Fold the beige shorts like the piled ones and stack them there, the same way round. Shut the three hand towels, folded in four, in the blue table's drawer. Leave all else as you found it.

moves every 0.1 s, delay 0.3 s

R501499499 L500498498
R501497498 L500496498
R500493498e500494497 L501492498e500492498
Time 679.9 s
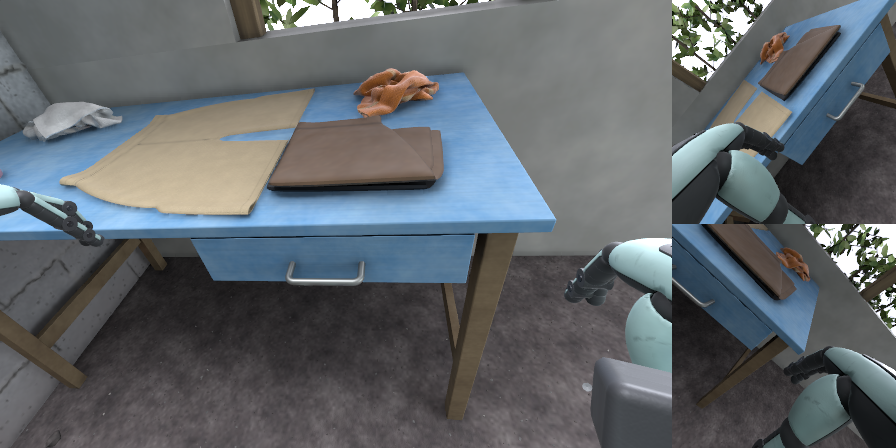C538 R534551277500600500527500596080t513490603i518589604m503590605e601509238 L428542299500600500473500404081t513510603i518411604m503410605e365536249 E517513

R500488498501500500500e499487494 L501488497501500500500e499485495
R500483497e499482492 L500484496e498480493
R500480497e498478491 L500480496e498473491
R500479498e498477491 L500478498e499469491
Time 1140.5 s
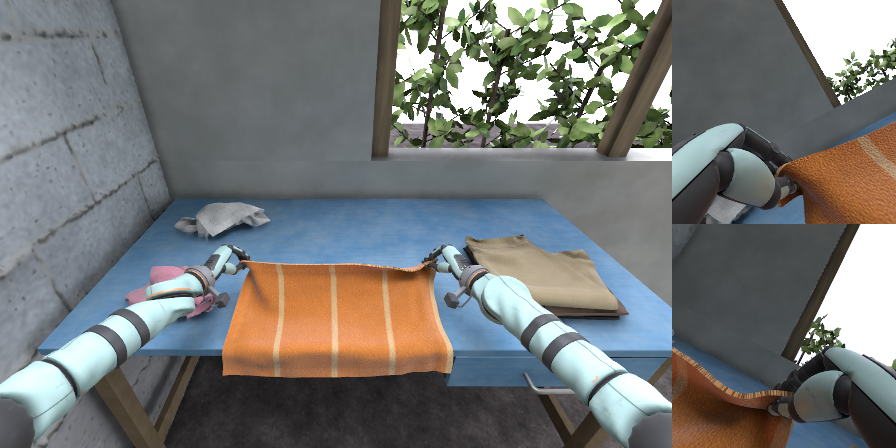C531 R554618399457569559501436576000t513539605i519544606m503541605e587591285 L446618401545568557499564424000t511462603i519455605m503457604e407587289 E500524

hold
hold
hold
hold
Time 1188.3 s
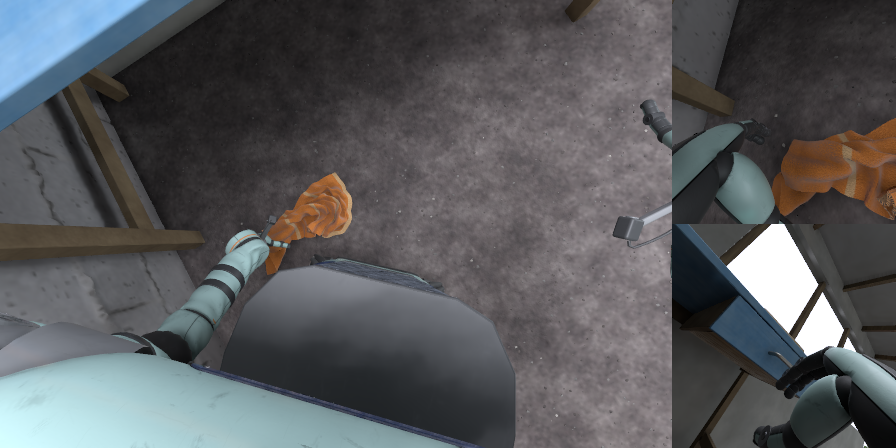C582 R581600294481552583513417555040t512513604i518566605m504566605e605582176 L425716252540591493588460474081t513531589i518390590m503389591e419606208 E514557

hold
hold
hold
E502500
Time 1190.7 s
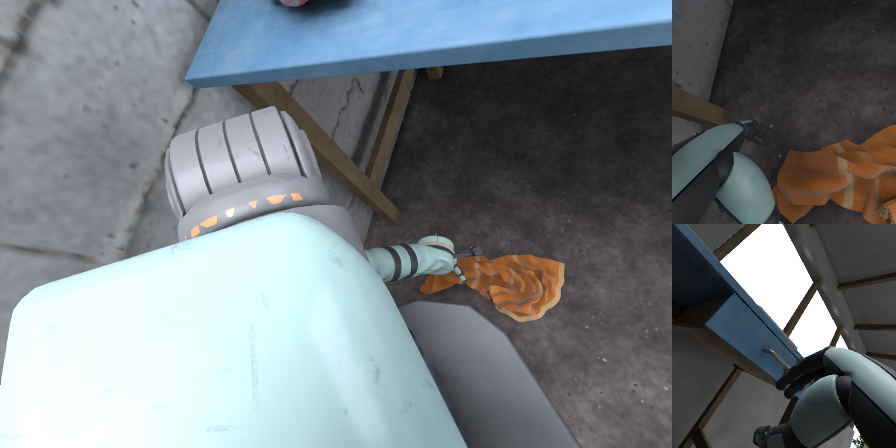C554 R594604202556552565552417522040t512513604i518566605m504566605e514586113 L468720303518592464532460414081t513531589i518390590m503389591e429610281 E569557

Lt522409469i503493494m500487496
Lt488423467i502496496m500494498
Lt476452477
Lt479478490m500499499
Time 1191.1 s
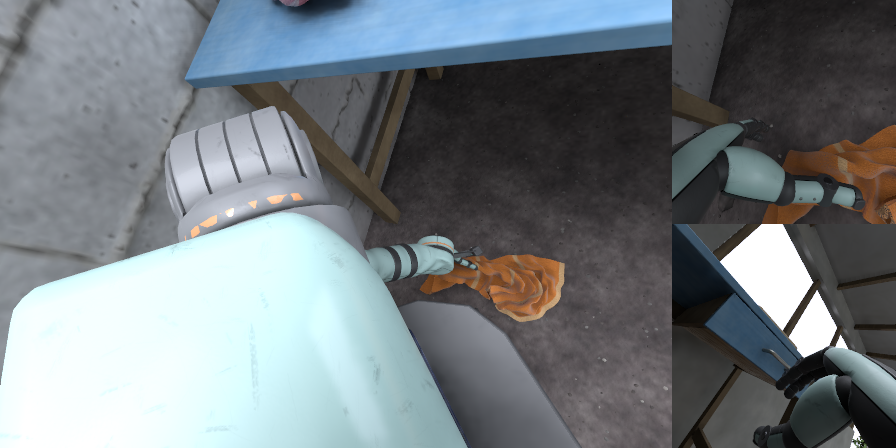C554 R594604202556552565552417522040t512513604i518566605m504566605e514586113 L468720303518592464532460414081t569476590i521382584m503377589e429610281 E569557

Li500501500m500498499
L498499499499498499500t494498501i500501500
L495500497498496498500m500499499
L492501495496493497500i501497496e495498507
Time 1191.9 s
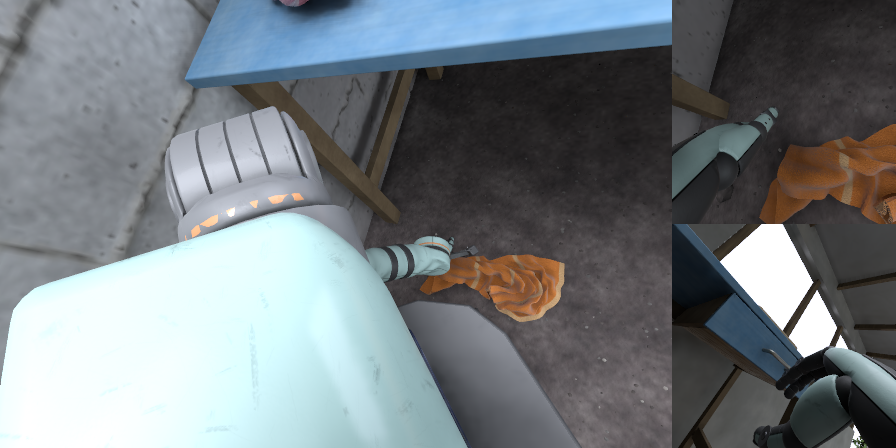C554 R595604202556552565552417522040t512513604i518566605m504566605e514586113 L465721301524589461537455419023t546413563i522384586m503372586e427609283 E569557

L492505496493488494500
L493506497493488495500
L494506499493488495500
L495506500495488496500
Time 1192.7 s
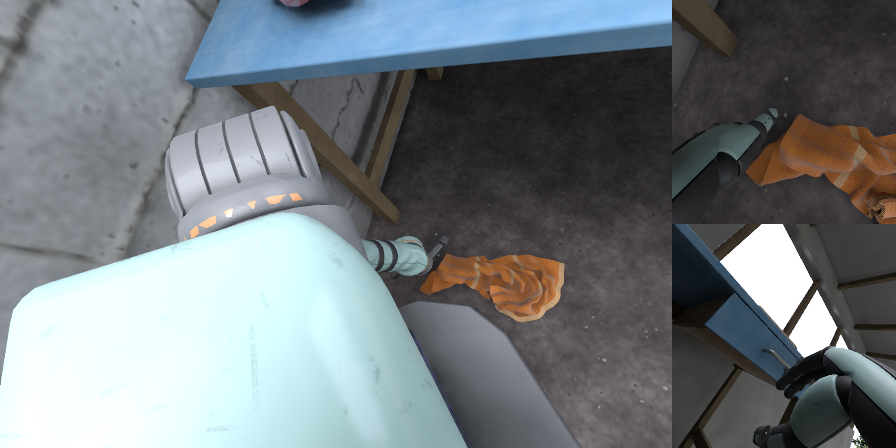C554 R595604202556552565552417522040t512513604i518566605m504566605e514586113 L460726298552576460554435447024t546413563i522382585m503371586e429609290 E569557

L501510503500490499500
L502509499499491499500
L501506502500494500500e525504512
L499502507501497500500e517502510
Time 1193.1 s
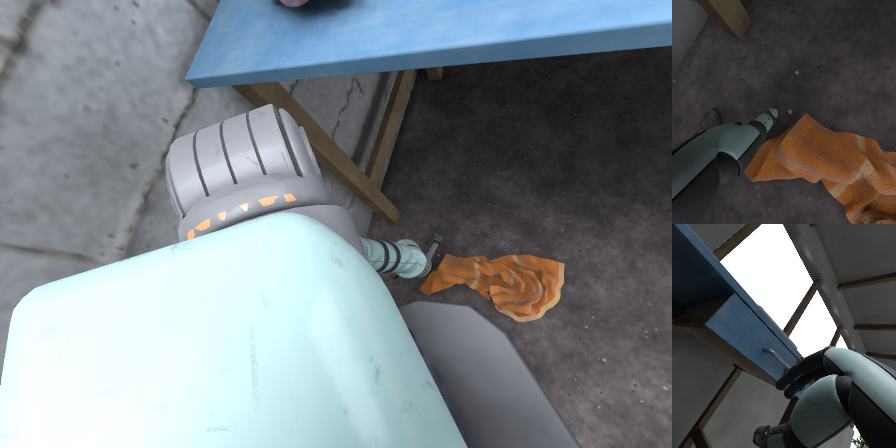C554 R595604202556552565552417522040t512513604i518566605m504566605e514586113 L460731299560574468560433457023t546413563i522383586m503371586e438612292 E569557

L498500506
L499499501
hold
hold
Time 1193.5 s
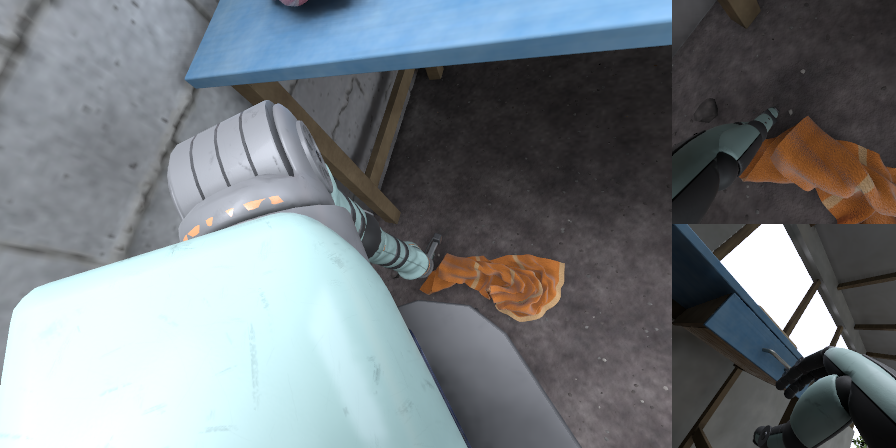C554 R594604202555552565552417522040t512513604i518566605m504566605e514586112 L460733301563574474563433461023t546413563i522382585m503371586e445613296 E569557

hold
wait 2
L501499499
hold
hold
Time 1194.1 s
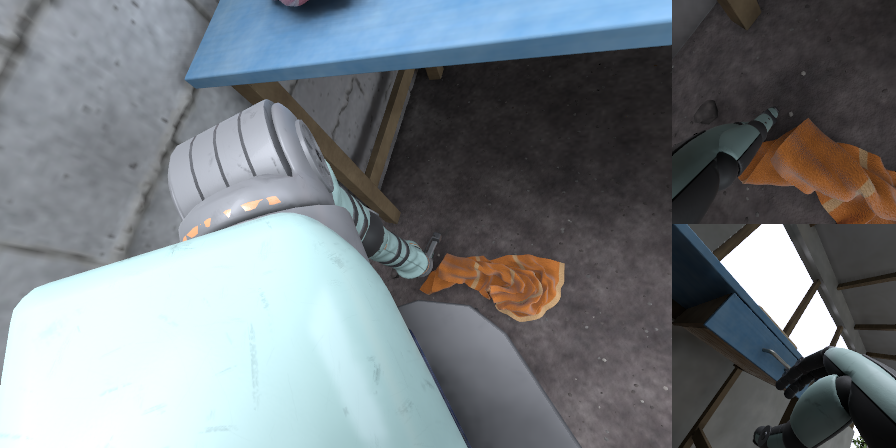C554 R594604202556552565552417522040t512513604i518566605m504566605e514586113 L460733301562574474563433461023t546413563i522382585m503371586e445613296 E569557

hold
L502498499
L504499499
L506499498
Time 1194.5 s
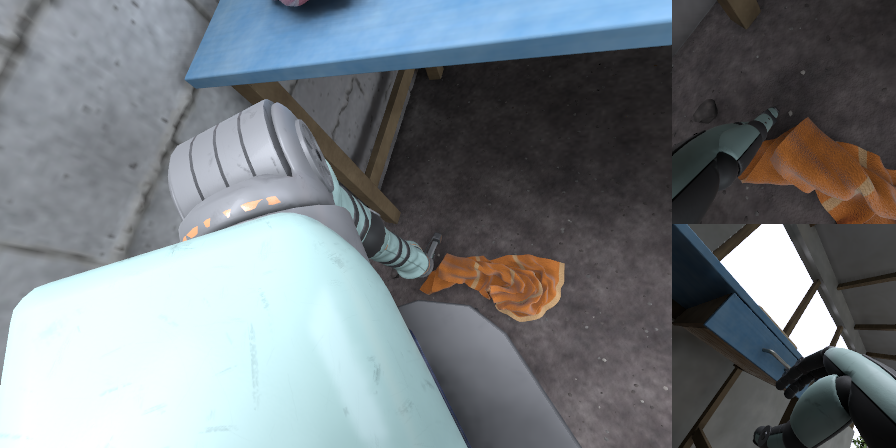C554 R594604202556552565552417522040t512513604i518566605m504566605e514586113 L460733301562574474563433461023t546413563i522382585m503371586e445613296 E569557

L507499498500500499500
L507499497500500498500
L508499497
L509499497499500499500
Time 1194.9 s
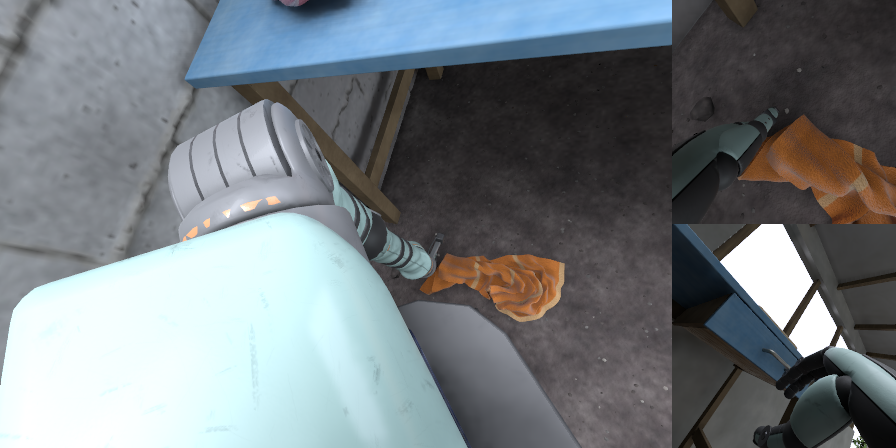C554 R594604202556552565552417522040t512513604i518566605m504566605e514586113 L463733300563573474563432462023t546413563i522382585m503371586e446613295 E569557

L508499496499500499500
L507498497499500498500
L508498497
L508499497
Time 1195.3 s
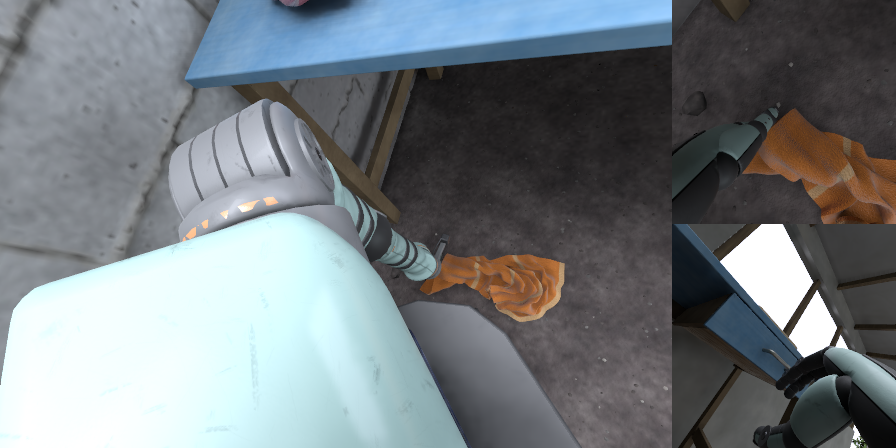C554 R594604202556552565552417522040t512513604i518566605m504566605e514586113 L466733299564572473562431462023t546413563i522382585m503371586e448613294 E569557

L507498497500500499500
L506498498
L504498499500500499500
L502498499
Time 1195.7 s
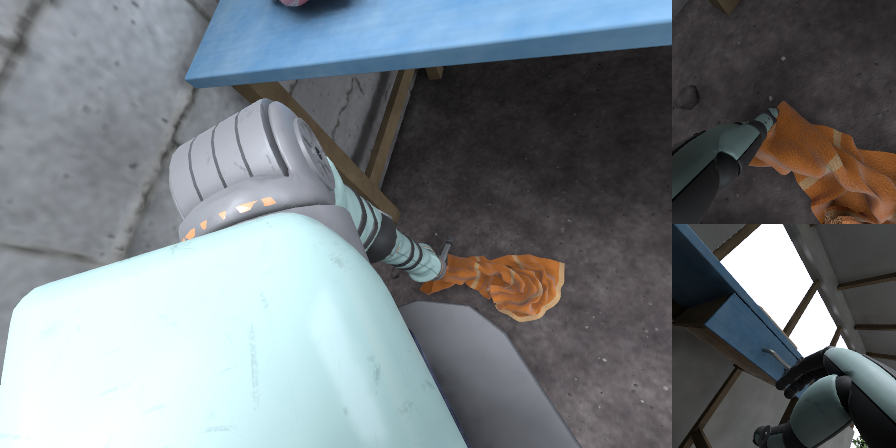C554 R594604202556552565552417522040t512513604i518566605m504566605e514586113 L469733297565570472560429463023t546413563i522382585m503371586e450614294 E569557

hold
hold
hold
hold
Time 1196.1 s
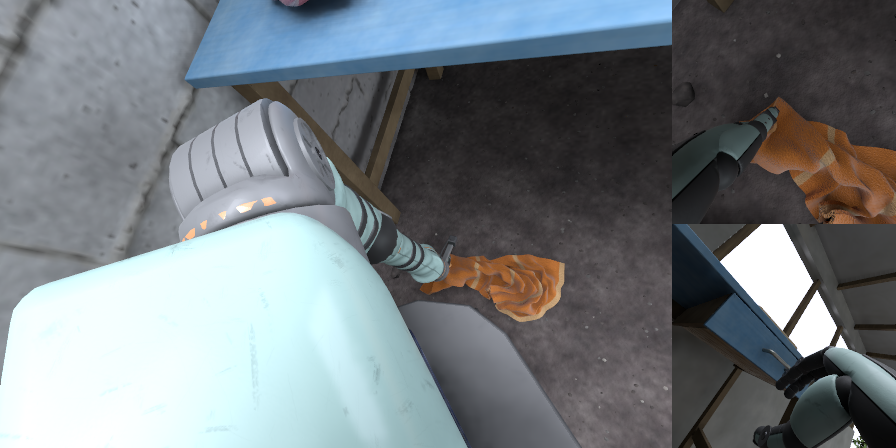C554 R594604202556552565552417522040t512513604i518566605m504566605e514586113 L471733297566570472560429463023t546413563i522382585m503371586e450614294 E569557

Lt504501500
Lt520518508i499500499m500502502
Lt524546522i498501501m500508505
Lt507575533i497504503m500513505
Lt471591527i497506503m500512502
Lt447580509m500510500
Lt452550497
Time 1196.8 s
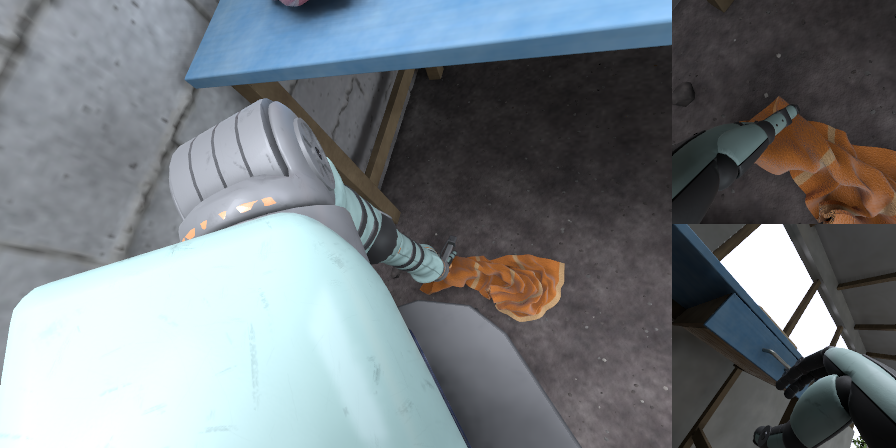C554 R594604202556552565552417522040t512513604i518566605m504566605e514586113 L471733297566570472560429463054t569449582i520385588m503379591e450614294 E569557

Lt471526489
Lt488511493
hold
L501498499t498501498
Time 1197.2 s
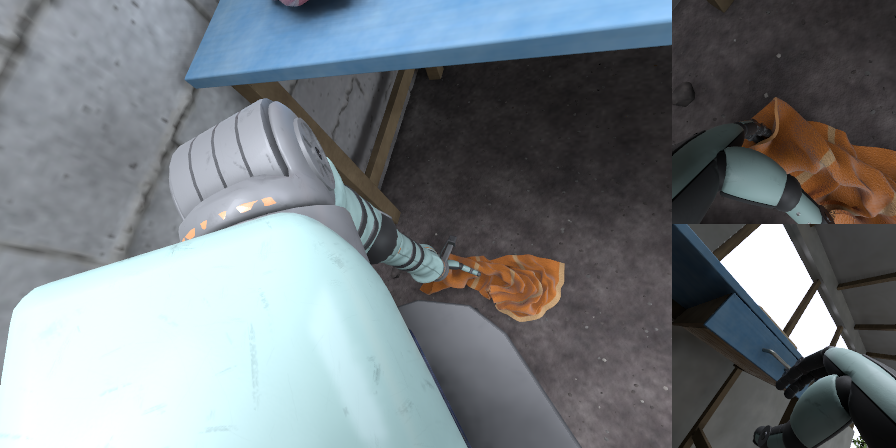C554 R594604202556552565552417522040t512513604i518566605m504566605e514586113 L471733297566570472560429462081t521524595i518390590m503389591e450614294 E569557

L507499495499502501500i500501501m500501501
L507499498499503504500t499498501i500503502m500502502e500501492
L501499502501502505500m500502501e497501491
L498499504502500503500t500490507i499508505m500505502
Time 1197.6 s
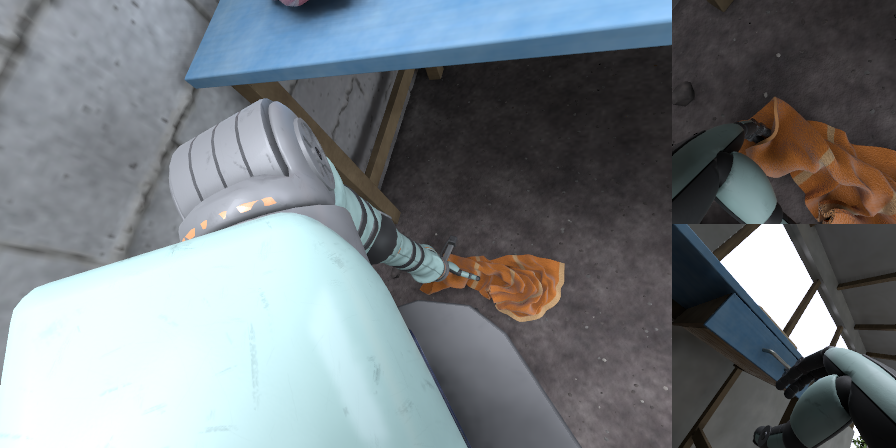C554 R594604202556552565551417522040t512513604i518566605m504566605e514586113 L472733296565570471560429462081t513531590i518390589m503389591e451614293 E569557

Lt500497503i500503503m500504503
L502499500501499501500t500498503i500503503m500504504
L502499500t500501500i500502502m500503503
L502499501501500501500t500500501i500504504m500504504
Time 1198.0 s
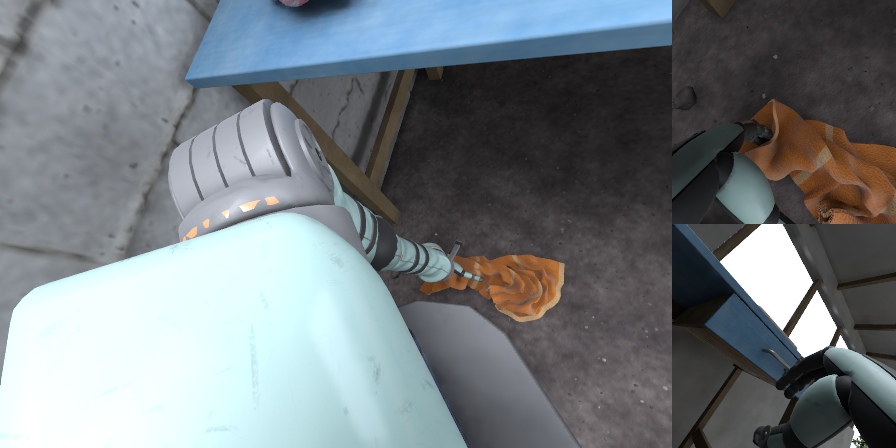C554 R594604202556552565552417522040t512513604i518566605m504566605e514586113 L472734297561574471562433461081t513525594i518396594m503393593e450614291 E569557

L502499501t500498501i500505504m500505504
L502498500t500497502i500505504m500505504
L501498500501500501500t500496502i500505503m500505503
L501499500t500495503i500506503m500506503
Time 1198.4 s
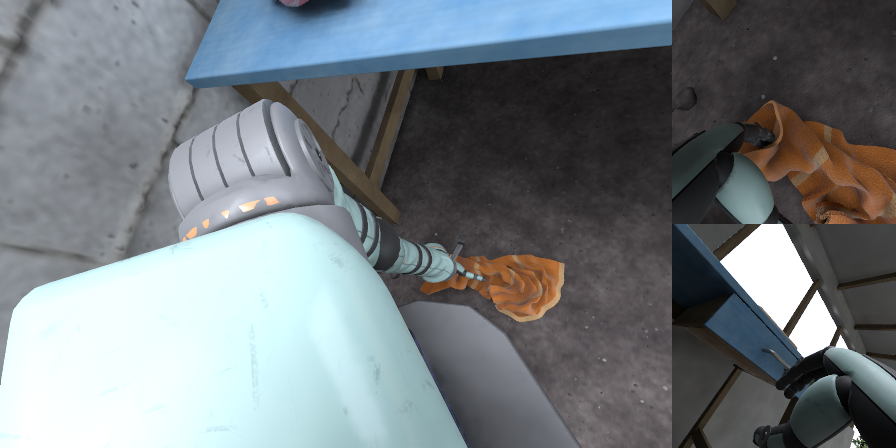C554 R594604202556552565552417522040t512513604i518566605m504566605e514586113 L473734297560575472564434460081t513525595i518398597m503398598e451614290 E569557

Lt500497502m500505503
L500499501501499501500t500495503i500505503m500505503
Lt500497502m500504503
L500498501500500501500t500495503i500505503m500505503
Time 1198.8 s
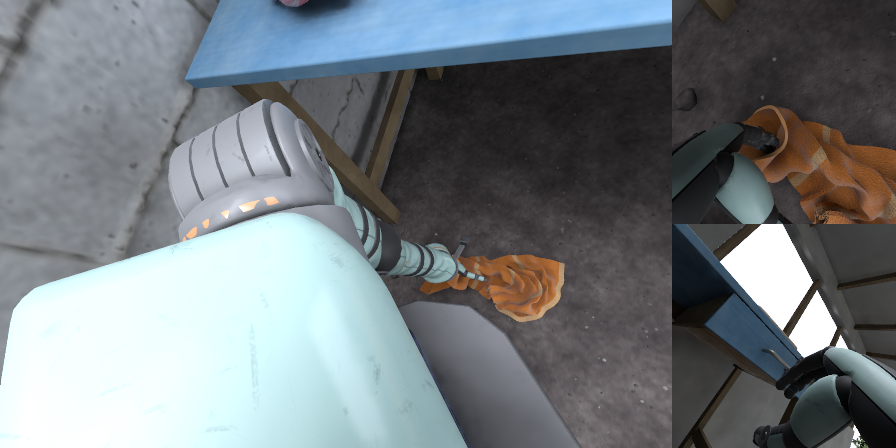C554 R594604202556552565552417522040t512513604i518566605m504566605e514586113 L474734297559576473564435459081t513520598i518405601m504404602e451614289 E569557

L500498501500500501500t500493504m500501500
L500499501501500501500t500490503i500510504m500505501
Lt500499500i500503501m500502500
L501498500t500496502i500504501m500504501
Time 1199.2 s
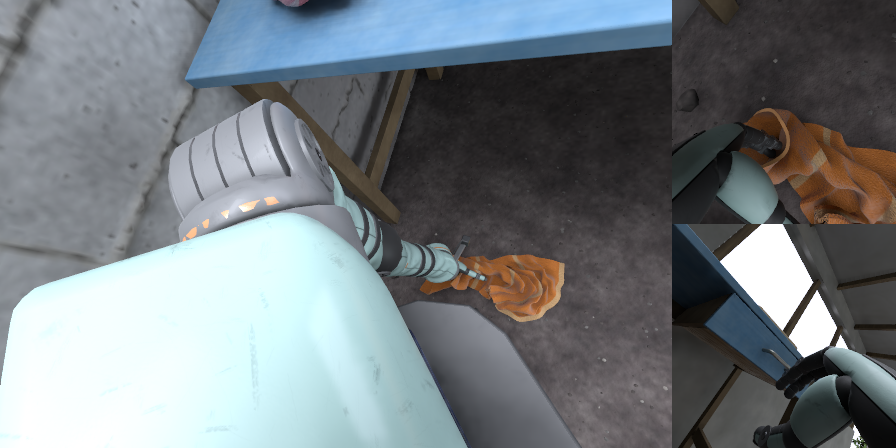C554 R594604202556552565552417522040t512513604i518566605m504566605e514586113 L474734298558577474566437459081t513515601i518409603m504409605e451614289 E569557

L501498501501500501500t500499501i500501500m500505501
Lt500496502i500504500m500506500
L501499500m500505500
L501499501t500495501i500505500m500505500
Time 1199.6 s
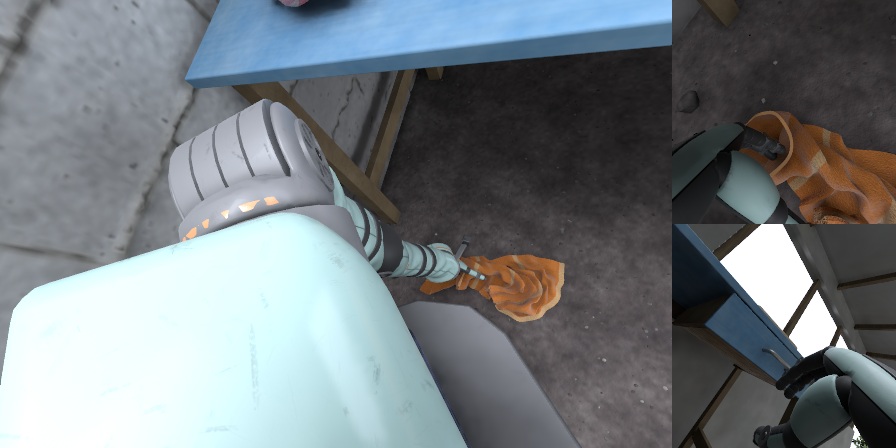C554 R594604202556552565552417522040t512513604i518566605m504566605e514586113 L474734298557578475567438458081t513510603i517415605m504413605e452614288 E569557

L501498501500500501500t500495500m500504500
Lt500495500
Lt500496500i500502500m500501500
L500499500501500500500t500486502i500510501m500505500
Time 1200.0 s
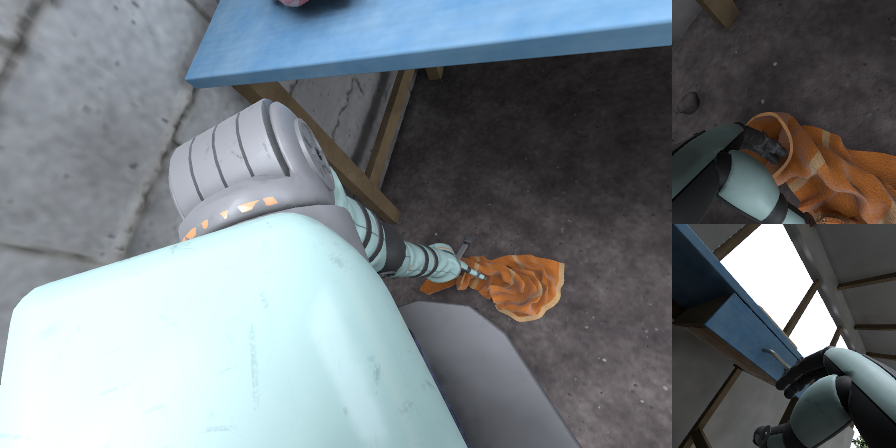C554 R594604202556552565552417522040t512513604i518566605m504566605e514586113 L474735298556579475567439458073t513505605i517420605m504419605e452615288 E569557

Lt500499500i501500500m500501500
Li500498500
L500498500t500505499m500498500
hold
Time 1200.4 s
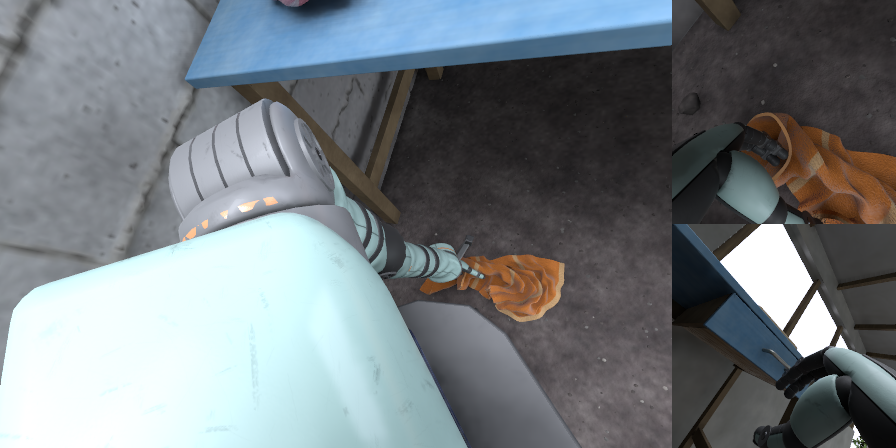C554 R594604202556552565552417522040t512513604i518566605m504566605e514586113 L474735298556579476567439458059t513496606i517426606m504423605e453615288 E569557

hold
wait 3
L502498500
L504498499
L505498499500500499500
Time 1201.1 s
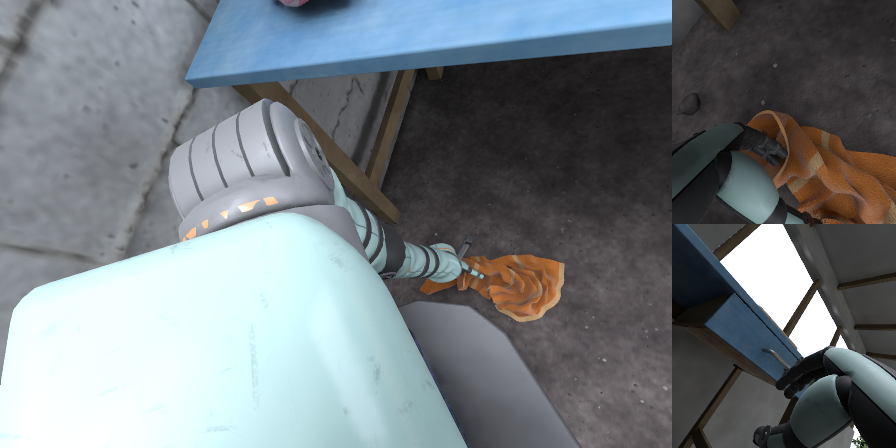C554 R594604202556552565552417522040t512513604i518566605m504566605e514586113 L474735298556579476567439458067t513500605i517421606m504421605e453615288 E569557

L506498499
L506498499499500499500
L506498499t500498500i500502500m500502500
L505498500500500499500t500495500i500503500
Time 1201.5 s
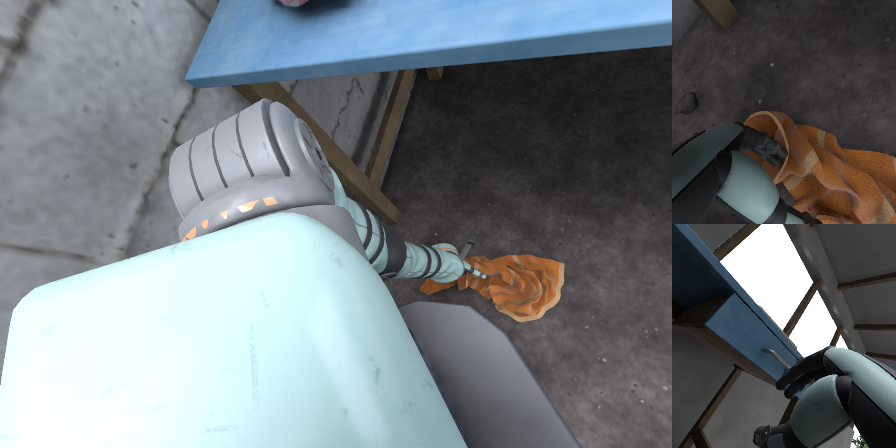C554 R594604202556552565552417522040t512513604i518566605m504566605e514586113 L477734298557579476567439458067t513500605i517421606m504421605e453615287 E569557

L504498500t500483500i500510501m500506500
L503497501501500500500t500497500i500503500m500504500
L502496501t500493500i500505500m500504500
L502496501t501482497i500513498m500509499
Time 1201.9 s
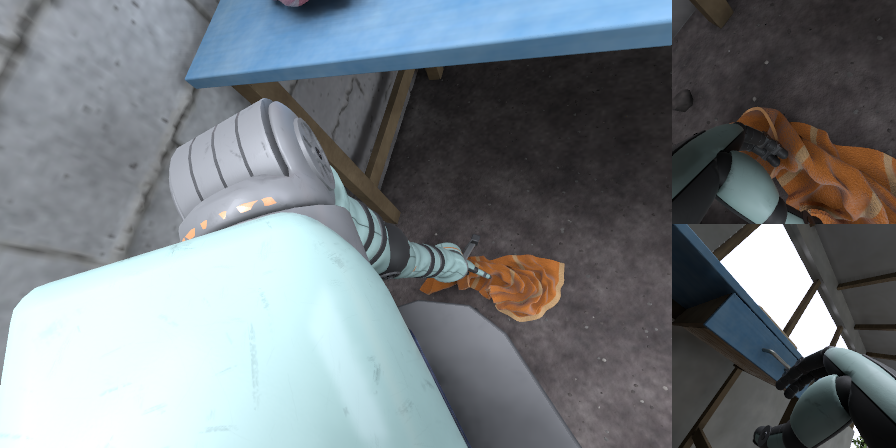C554 R594604202556552565552417522040t512513604i518566605m504566605e514586113 L479734298557578475566438458059t513495605i517424606m504423605e454615288 E569557

L501496501501500501500t500499499i500501499m500505500
L501496501t500499500i500501500
L502496501t499507500i500498500m500502500
L502496502501499500500t500503500m500502500
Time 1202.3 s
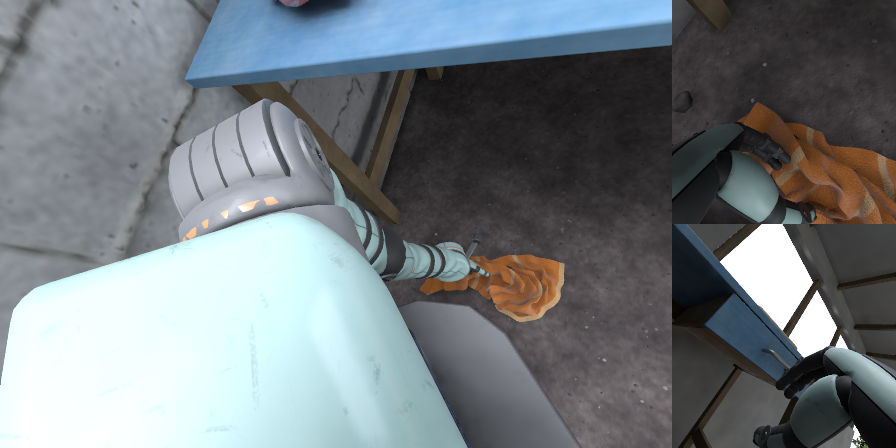C554 R594604202556552565552417522040t512513604i518566605m504566605e514586113 L480733298556579476567439457035t513481604i517435605m504431605e452615286 E569557

L501496502
hold
L500498500
hold
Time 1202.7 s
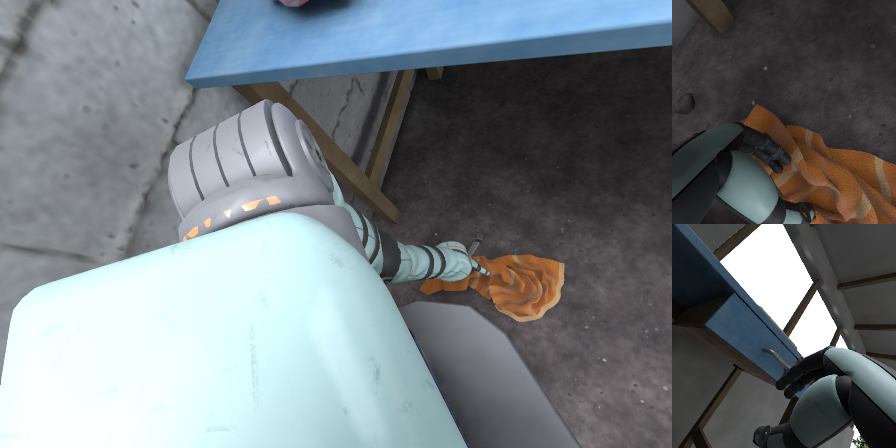C554 R594604202556552565552417522040t512513604i518566605m504566605e514586113 L481732299556580478568440457042t513488604i517433605m504433605e450614285 E569557

hold
E496498
E482492
E460483
E434472
E409460
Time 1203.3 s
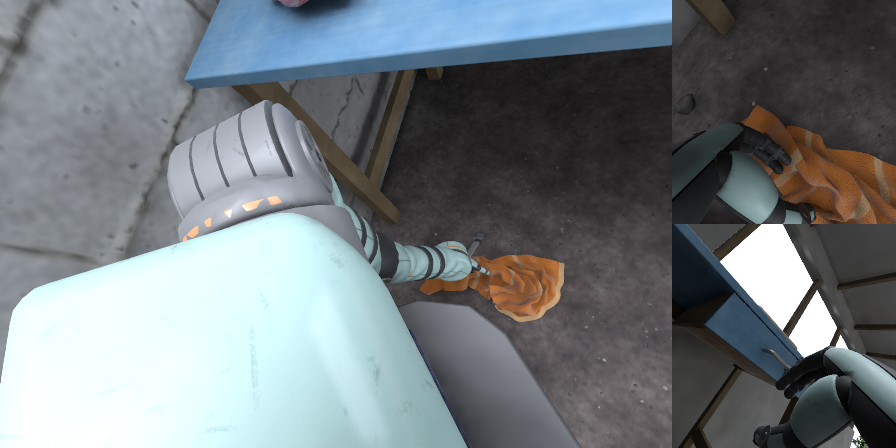C554 R595604203555552566551417522040t512513604i518566605m504566605e515586113 L480732299557580478568440458042t513488604i517433605m504433605e449614284 E568557

E386450
E366441
E349434
E336428
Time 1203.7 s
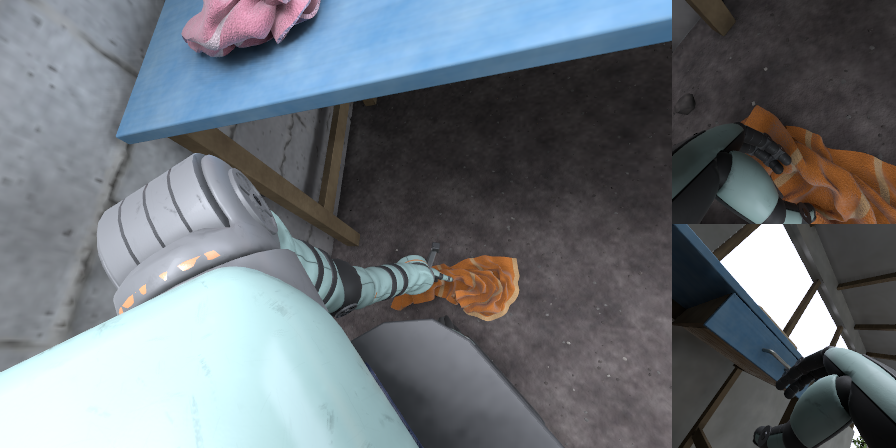C559 R600604233531552580542417538040t512513604i518566605m504566605e552585122 L460731287561580497578440482042t513488604i517433605m504433605e436614264 E551550

E328425
E325424
E327424
E333427
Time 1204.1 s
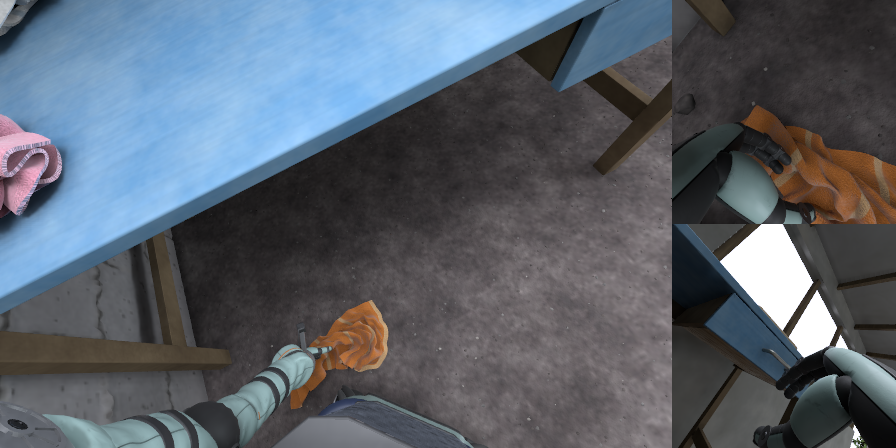C561 R579605287479552583512417555040t512513604i518566605m504566605e605586169 L434732250551580533574440531042t513488604i517433605m504433605e427615216 E513533

E343431
E358438
E377446
E399456
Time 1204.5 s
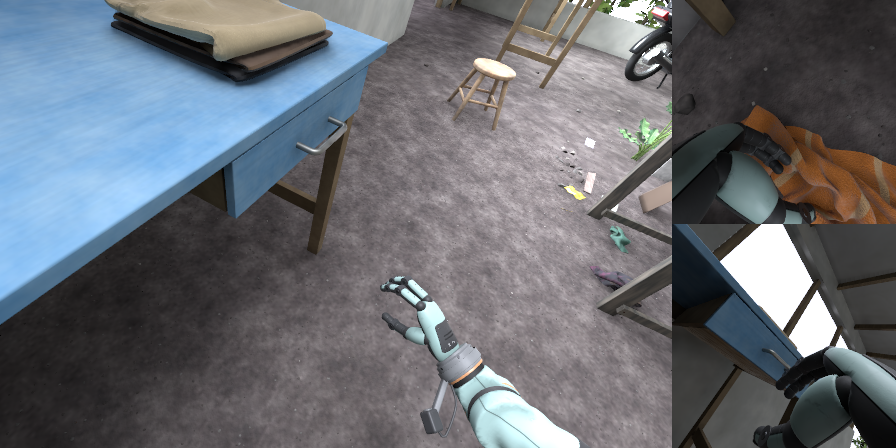C539 R525613319432552552476417550040t512513604i518566605m504566605e618594243 L434740200520580557539440570042t513488604i517433605m504433605e449623170 E469514

E424467
E451479
hold
hold
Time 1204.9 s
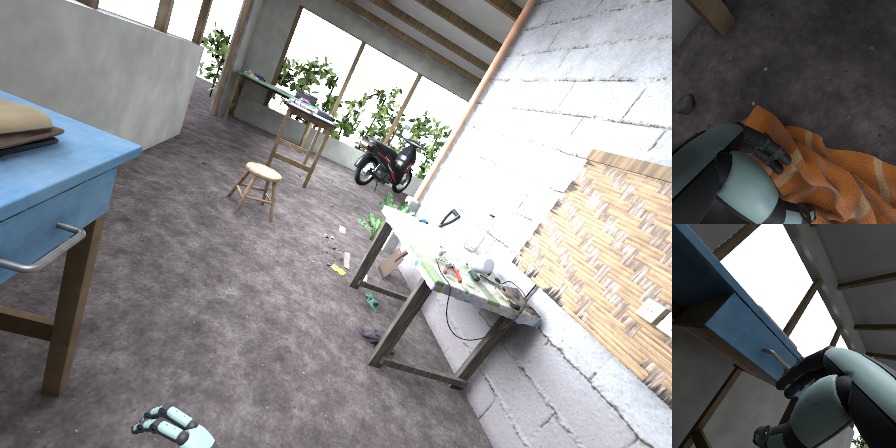C514 R477623319415552510453417531040t512513604i518566605m504566605e597604301 L459750171488580559498440580042t513488604i517433605m504433605e488633153 E438500

hold
hold
hold
hold
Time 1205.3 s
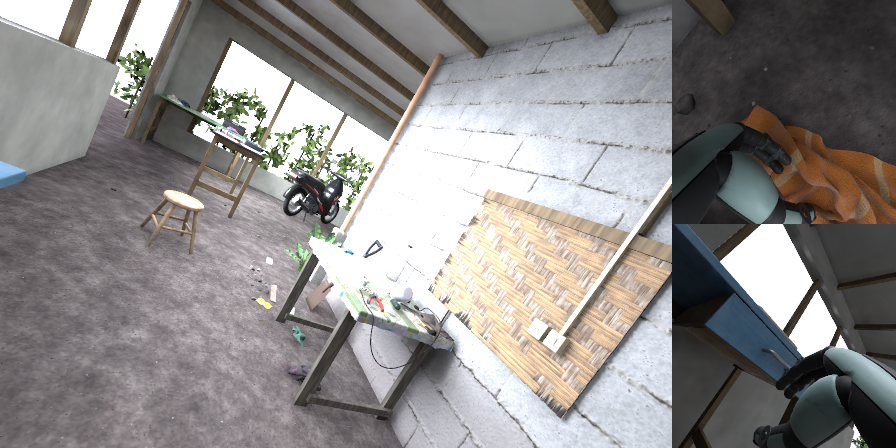C508 R466625316414552499449417524040t512513604i518566605m504566605e587606314 L469753166480580557487440579042t513488604i517433605m504433605e500635152 E431497

hold
Lt504498501i501497500
Lt524487499i501486499m500492501
Lt541468489i503468493m500473502
Lt542450474i504456482m500448489
Lt521441463i504464481m500451484
Lt498450465i502479486m500469484
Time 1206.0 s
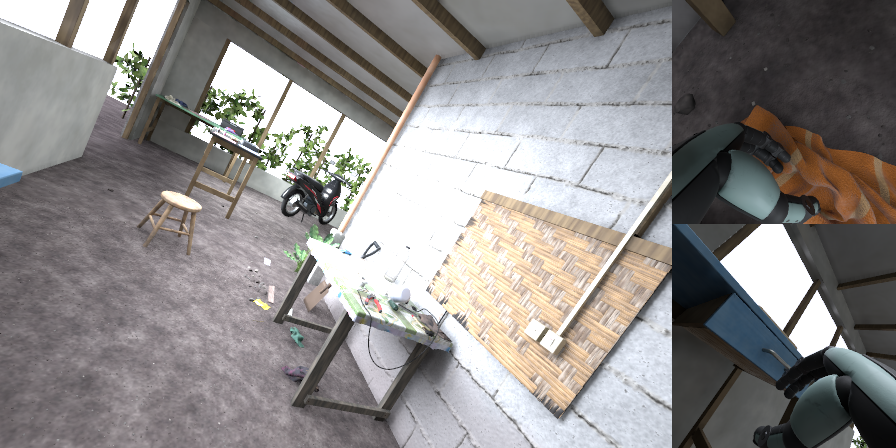C508 R466625316414552498449417524040t512513604i518566605m504566605e587607314 L469753166479580557487440579043t534478604i519420604m504425607e500635152 E431497

Lt486469479i501492493m500488491
Lt487487492i500494494m500493493
Lt492495499m500494494
L499496499500499500500
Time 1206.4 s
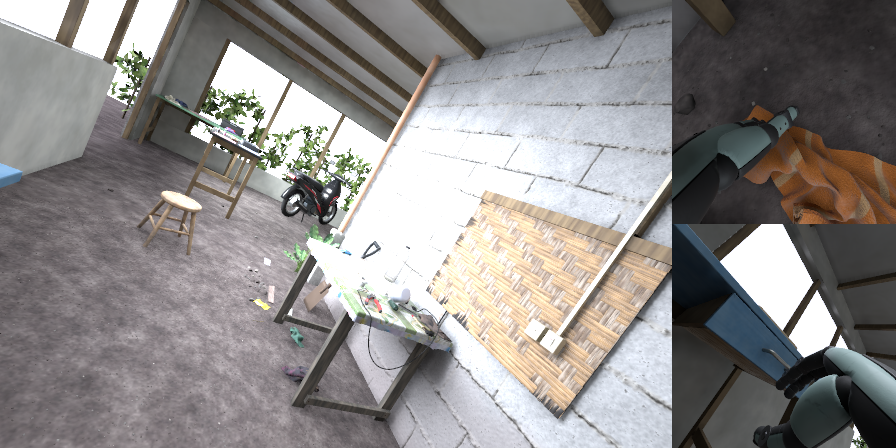C508 R466625316414552498449417524040t512513604i518566605m504566605e587607314 L469753166479580557487440579024t555417564i522384586m504377592e500635152 E431497

L497491498502497501500
L494486497503495503500
L491482495504493504500
L490481494505491504500
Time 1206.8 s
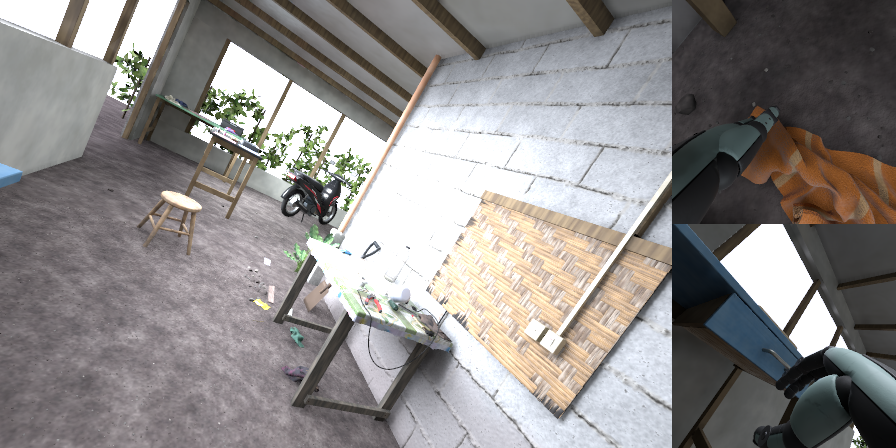C508 R466625316414552498449417524040t512513604i518566605m504566605e587606314 L468751166478579557486439578025t547413563i522380582m504371586e502635150 E431497

L490482493506490505500
L490484493506490505500
L490487492506491505500
L491491492506491505500
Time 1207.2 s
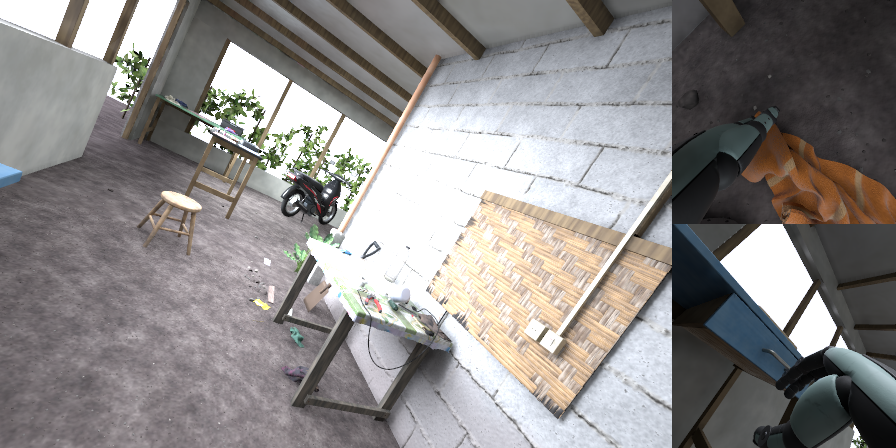C508 R466625316414552498449417524040t512513604i518566605m504566605e587607314 L463744163466573559480433572025t547413563i522380582m504371586e511633144 E431497

L492494492505491505500
L492497490504490504500
L492499489503488503500
L492502486502487503500
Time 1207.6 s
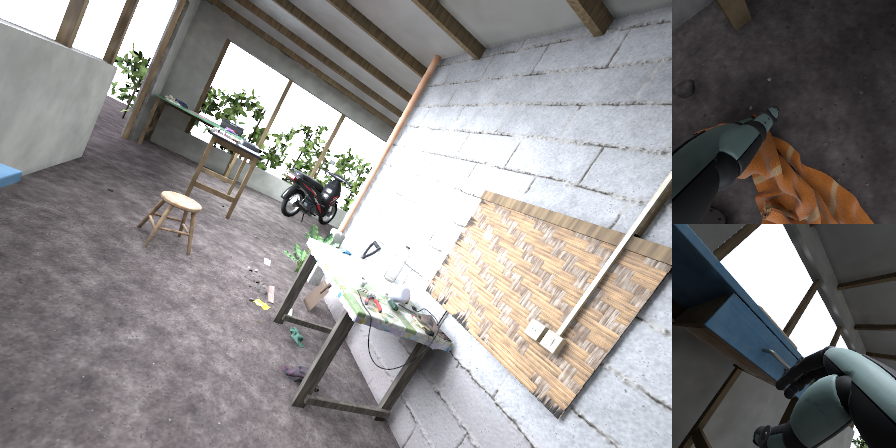C508 R466625316414552498449417524040t512513604i518566605m504566605e587607314 L459739160453565559475426563025t547413563i522380582m504371586e513632141 E431497

L493505482501487502500
L494506480500487501500
L495507481500487501500
L497508484501487501500
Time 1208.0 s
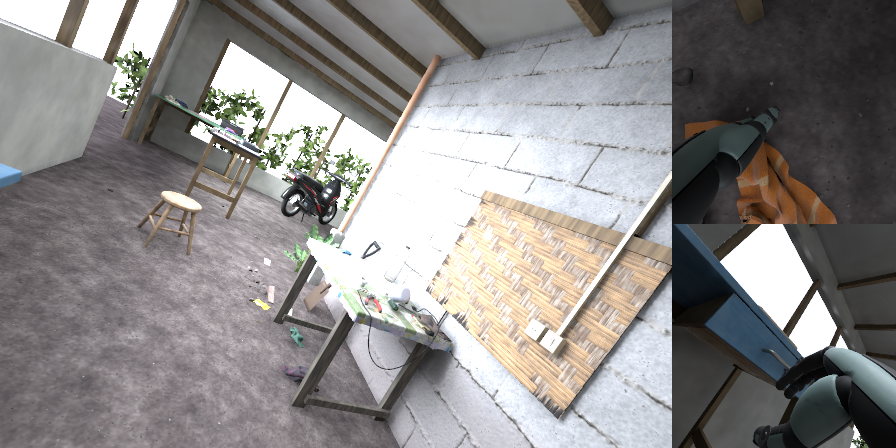C508 R466625316414552498449417524040t512513604i518566605m504566605e587607314 L455741153440561551467423554025t547413563i522380582m504371586e510632142 E431497

L498508490501488501500
L499508496500491501500
L500507499500496500500
L501507501
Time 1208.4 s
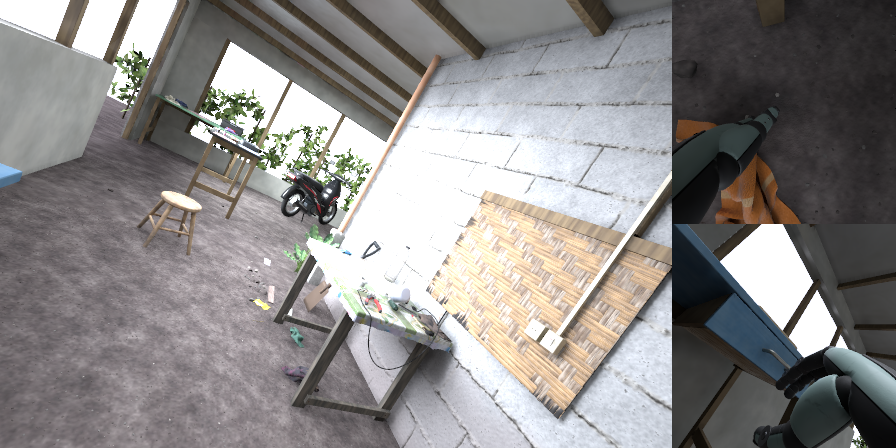C508 R466625316414552498449417524040t512513604i518566605m504566605e587607315 L453744146430560539459421546025t547413563i522380582m504371586e505634144 E431497

L502507502500500499500
L503505500
L503503500
L501502500
